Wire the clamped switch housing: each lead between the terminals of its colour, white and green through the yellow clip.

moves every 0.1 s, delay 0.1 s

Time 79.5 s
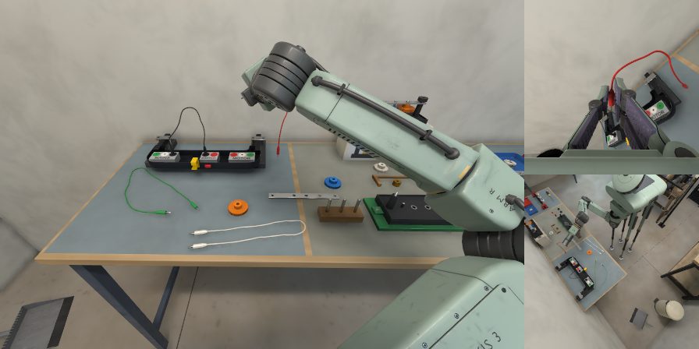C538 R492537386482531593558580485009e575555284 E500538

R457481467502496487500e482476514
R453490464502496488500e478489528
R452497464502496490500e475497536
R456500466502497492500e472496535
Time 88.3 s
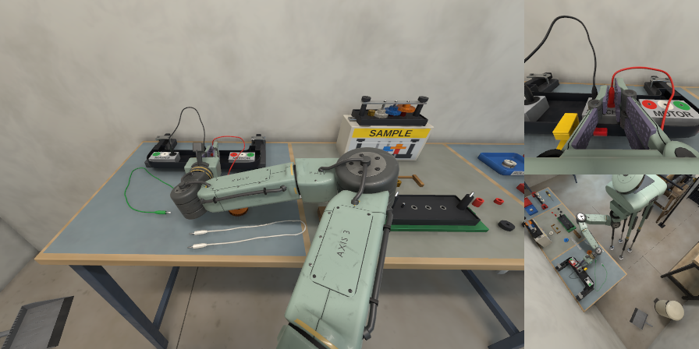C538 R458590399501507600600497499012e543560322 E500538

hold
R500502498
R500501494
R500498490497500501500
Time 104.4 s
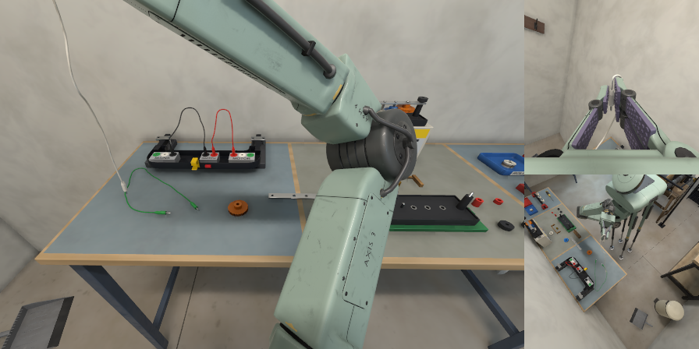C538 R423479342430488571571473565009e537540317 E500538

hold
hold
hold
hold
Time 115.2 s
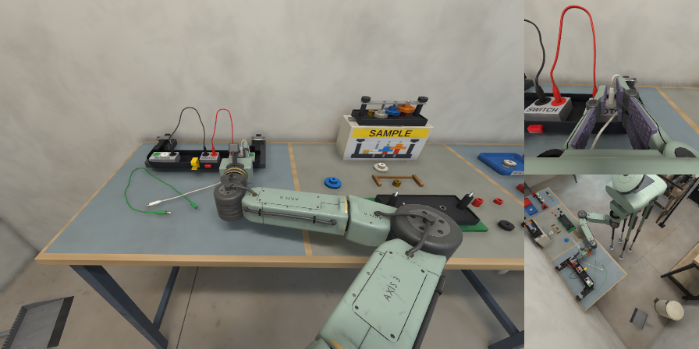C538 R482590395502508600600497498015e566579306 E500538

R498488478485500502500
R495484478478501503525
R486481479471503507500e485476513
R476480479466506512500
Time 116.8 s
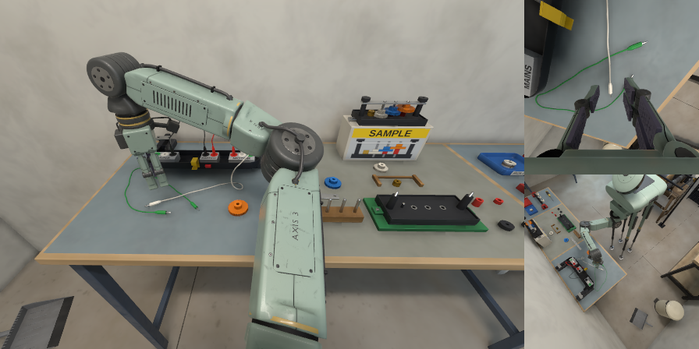C538 R428587359500600500539500408040e511553331 E500538

R495509498
hold
hold
hold
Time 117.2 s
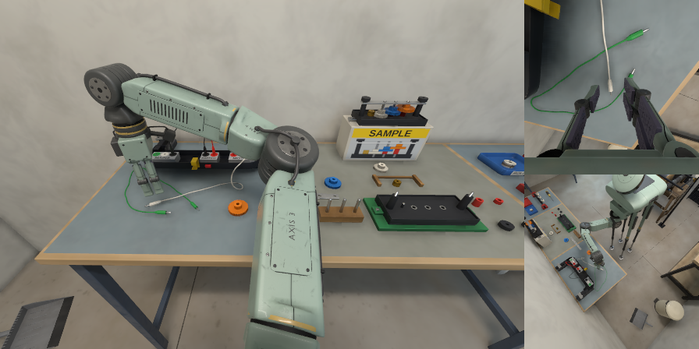C538 R426591358499600499535500406040e509555332 E500538

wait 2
R500504500500499501481
R499509500500498501500
R499515502499496502500
R499520502499495503500
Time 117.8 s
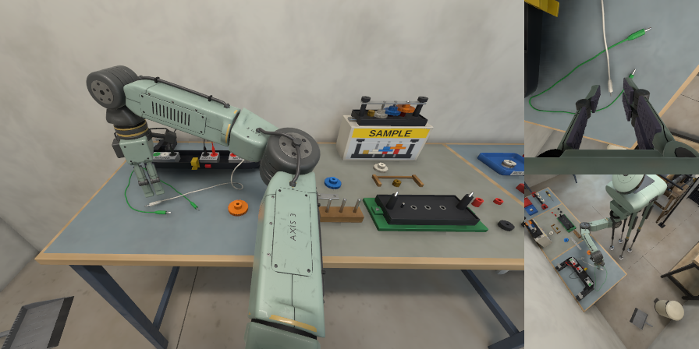C538 R426592358498600500537500407034e510557332 E500538

R499524502499495502500
R498523501499496502500e504512502
R498519500499497501500
R499514500
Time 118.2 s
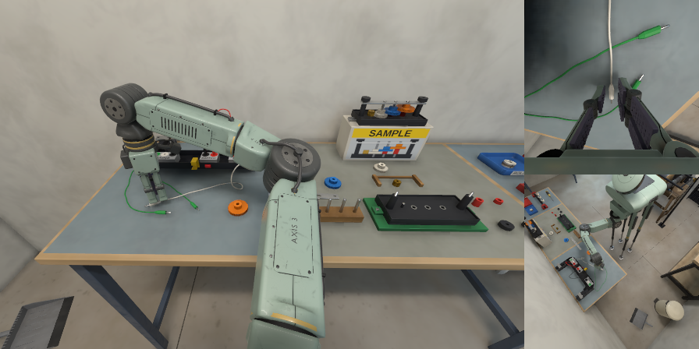C538 R426601359495600498543500410021e512563334 E500538

R500509500
R500506500500500500479
hold
hold
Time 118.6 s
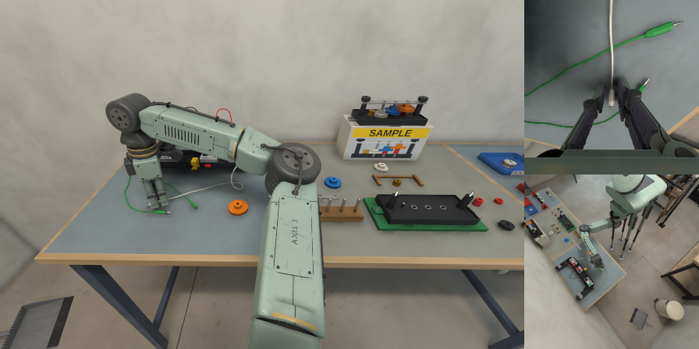C538 R425606359495600497544500410018e512565334 E500538

hold
R500501500
hold
hold
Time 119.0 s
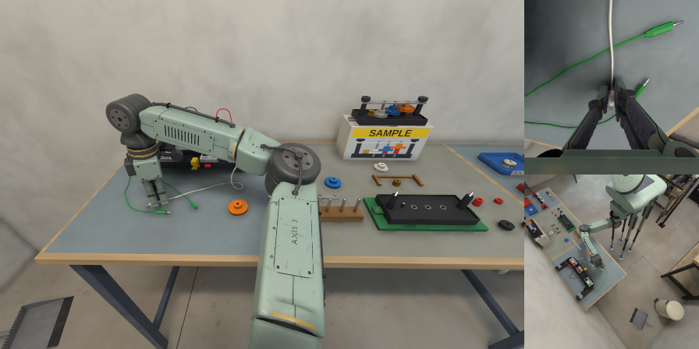C538 R425606359495600497544500410009e512565334 E500538

hold
R500496500
R500490500501498500500
R500482501503494500500
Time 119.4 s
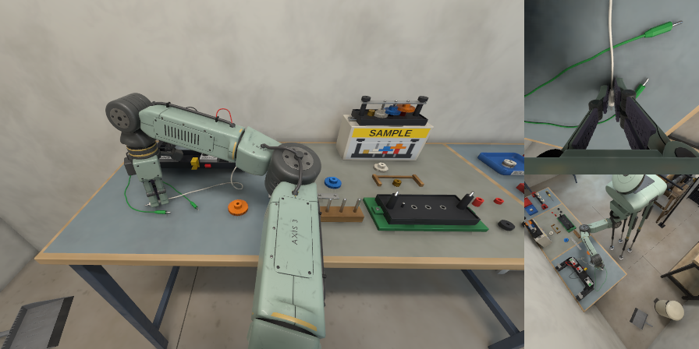C538 R425605359495600497544500410009e512565334 E500538

R500477501505490500500
R500474504509485499500e499482496
R498475507515480497500e499479495
R496477511522478496500e502478494
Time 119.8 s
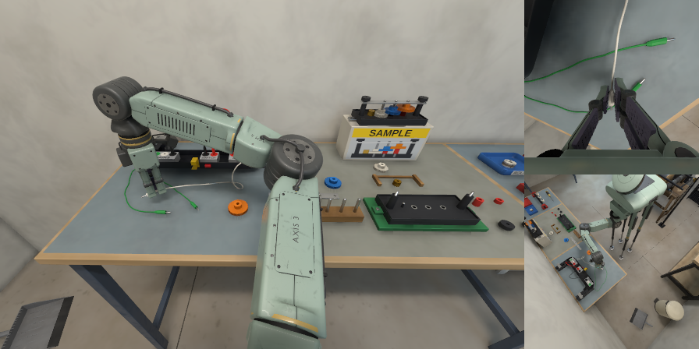C538 R425594361496599510562510422009e512558332 E500538

R495481514526477494500e504479493
R495484516528478492500e503481493
R494485518528479490500e501482493
R493487519529480488500
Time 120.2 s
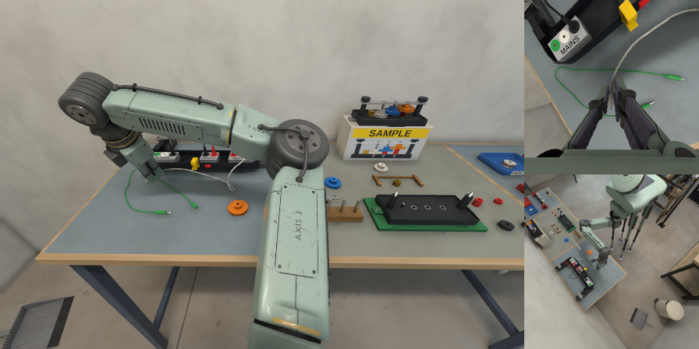C538 R423588366497591542583525450009e512551330 E500538

R493489519529482486500e498494498
R493493520529483484500e495500501
R493496522529485483500e494507504
R494499523529489483500e492502502
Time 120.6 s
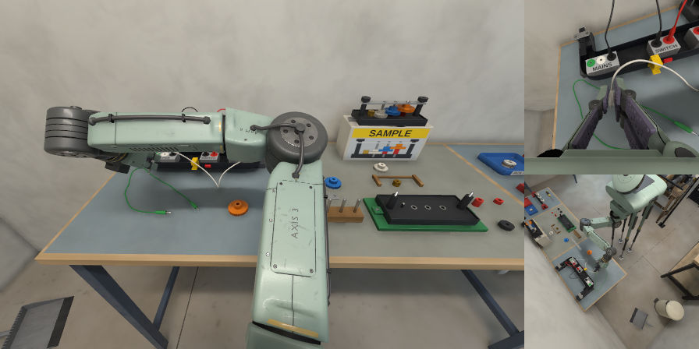C538 R420584375500566575597519484009e511548329 E500538

R494501523530492484500e490507504
R493501525530495488500e488512506
R494503526528498492500e486512506
R495502527523499496500
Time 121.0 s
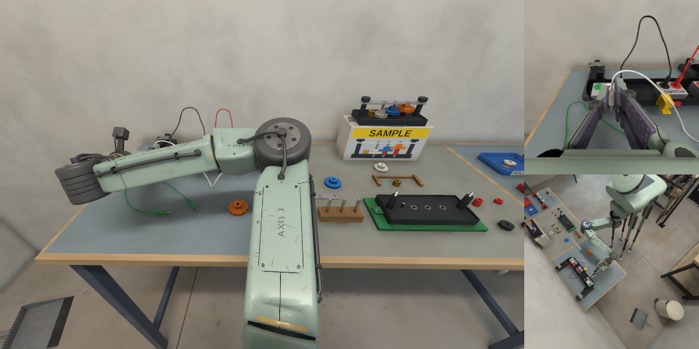C538 R418584385501529596600501499009e507551331 E500538

R497501527517500499500
R499501525509500500500
R500501522504500500500
R500500516
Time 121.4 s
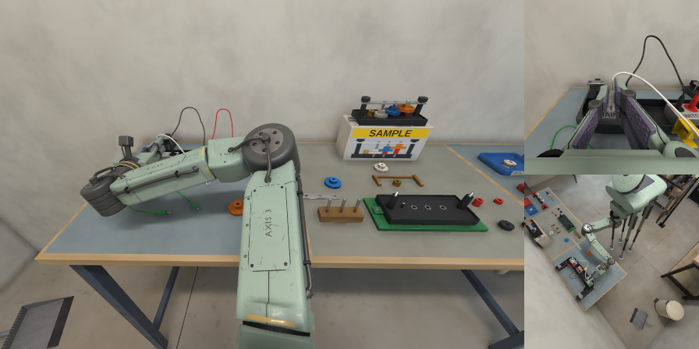C538 R416584396501509600600499499009e503554332 E500538

R501500510
R500501505
hold
hold
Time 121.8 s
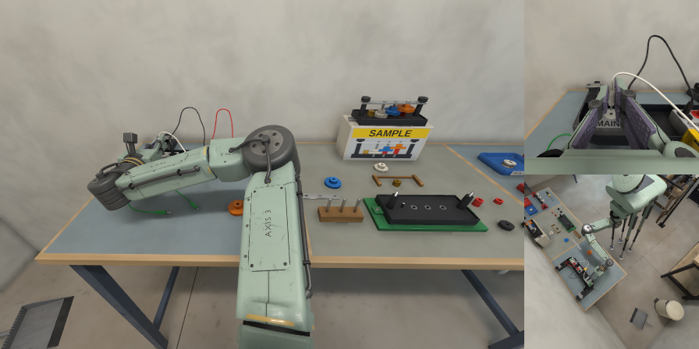C538 R417584400501508600600499499009e503555333 E500538

hold
R500501500
R500503500
R500506500
R501508500499500500500
R500511499
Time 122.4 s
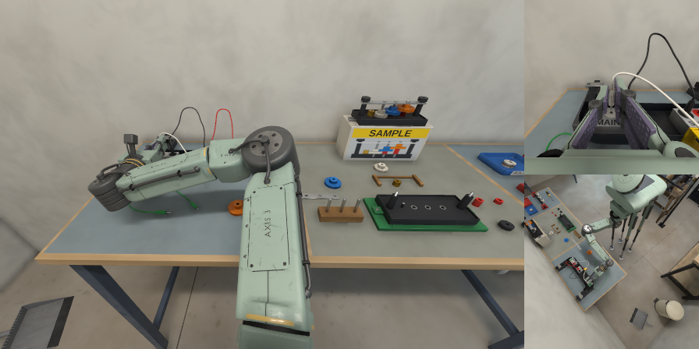C538 R416586400501508600600499499009e502556333 E500538

R500514500
R500518500
R500519500
R500519500e497504501
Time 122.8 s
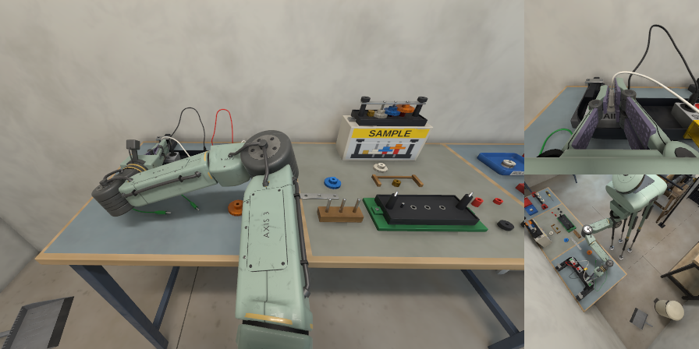C538 R417589400501506600600500499009e502559334 E500538

R500514500497500499500
R500509500
R500504500
R500501500
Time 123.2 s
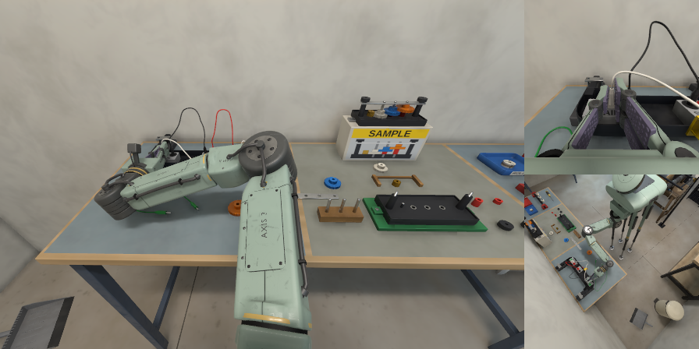C538 R416591400502506600600499499009e501559334 E500538

R500498500
hold
hold
R500498500500500500510
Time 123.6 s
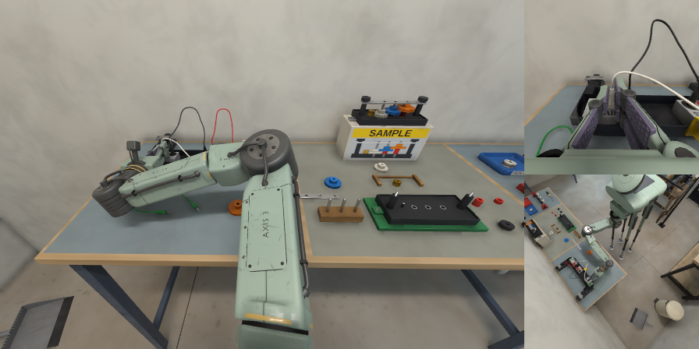C538 R417590400502509600600499499009e502558333 E500538

R500498500500500500506
hold
hold
R500500498
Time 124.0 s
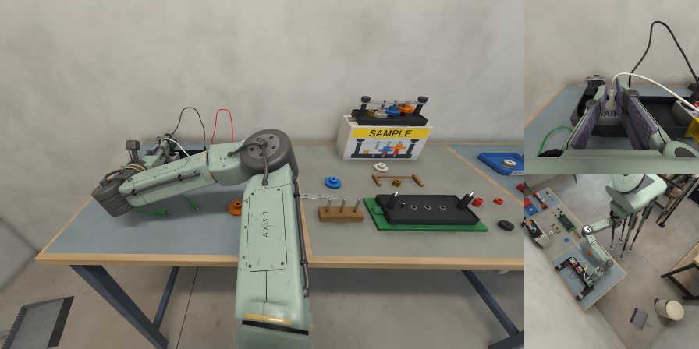C538 R417590400502509600600499499015e502557333 E500538

R500499494499500500500
R500496489496500500500
R500492485490500501500
R502484482484500501540
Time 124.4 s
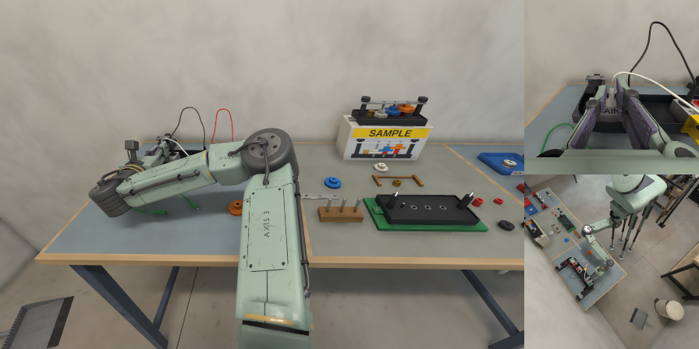C538 R417589397502512599600498499015e502557333 E500538

R505475480479501501540
R509465478477500501540e517493496
R515458479478500501540e518494496
R524457481480500501540e521488492
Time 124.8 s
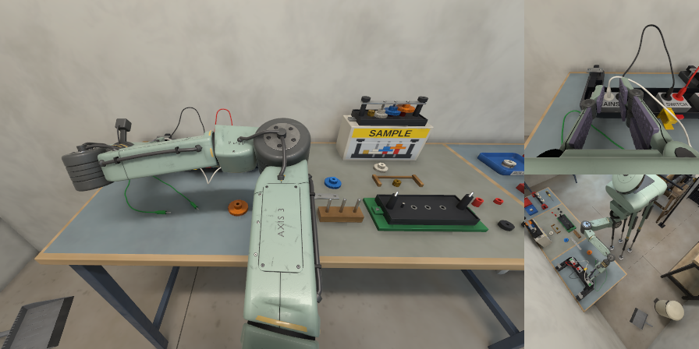C538 R419577388501542591600500499032e510551331 E500538

R532460480484500500533
R540472479487500500500
R548486480489501500500
R548501482491501500500e542499486
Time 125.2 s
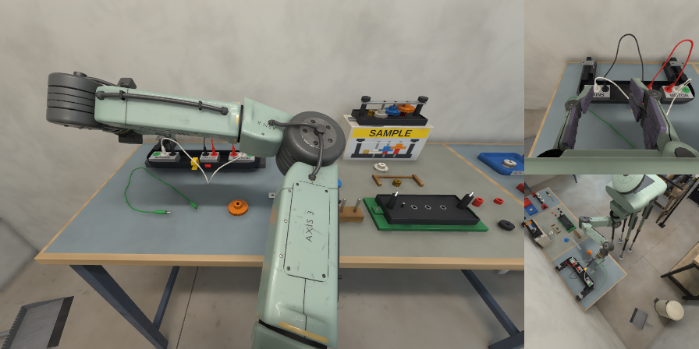C538 R431563380500559580600501500064e519547327 E500538

R544511484493501499500e541501485
R535515487496501499500e533505488
R522515492e522509493
R513512496
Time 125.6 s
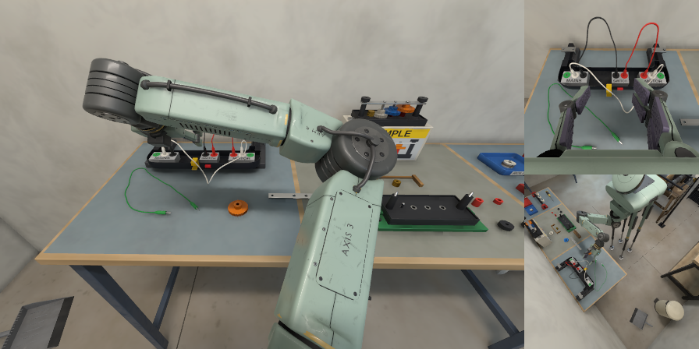C538 R448566373500567574600500499070e535548322 E500538

hold
hold
hold
hold
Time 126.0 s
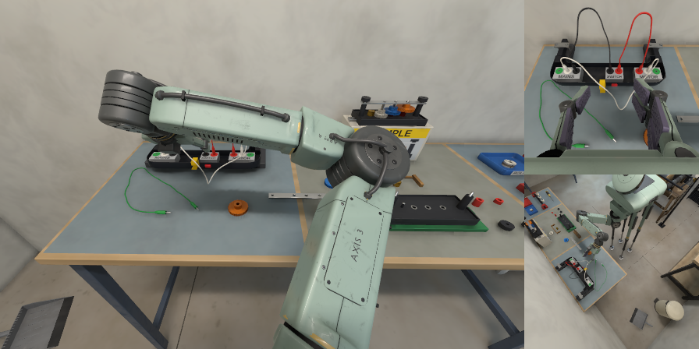C538 R452568371501567574600500499070e539550320 E500538

hold
R501501501
hold
hold
hold
